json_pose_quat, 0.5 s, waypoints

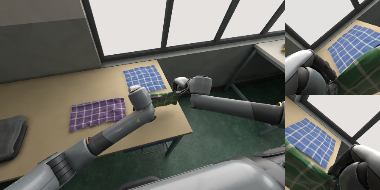R 541 -319 919, 8 0 -100, 100 -1 8, 0, tips 17 43 121, 24 57 125, 6 56 124, -13 52 121. L 543 -96 920, 9 0 -100, -100 0 -9, 0, tips 17 -46 120, 25 -60 124, 6 -58 124, -13 -54 121. Base. Head -14 52. Camera 144 -19 1493, 59 -15 -80, -24 -97 0
{"right": {"position": [0.541, -0.319, 0.919], "rotation": [0.028, 0.710, 0.703, 0.029], "gripper": 0.000, "thumb": [0.017, 0.043, 0.121], "index": [0.024, 0.057, 0.125], "middle": [0.006, 0.056, 0.124], "ring": [-0.013, 0.052, 0.121]}, "left": {"position": [0.543, -0.096, 0.920], "rotation": [0.031, -0.705, 0.708, -0.031], "gripper": 0.000, "thumb": [0.017, -0.046, 0.120], "index": [0.025, -0.060, 0.124], "middle": [0.006, -0.058, 0.124], "ring": [-0.013, -0.054, 0.121]}, "base": [0.000, 0.000, 0.000], "head": [-0.246, 0.907]}

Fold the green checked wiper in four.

{"right": {"position": [0.532, -0.320, 0.892], "rotation": [0.099, 0.702, 0.698, 0.097], "thumb": [0.021, 0.063, 0.112], "index": [0.023, 0.041, 0.118], "middle": [0.006, 0.050, 0.121]}, "left": {"position": [0.533, -0.095, 0.892], "rotation": [0.100, -0.699, 0.701, -0.100], "thumb": [0.020, -0.062, 0.112], "index": [0.024, -0.044, 0.118], "middle": [0.006, -0.052, 0.121], "ring": [-0.013, -0.055, 0.121]}, "head": [-0.245, 0.906]}
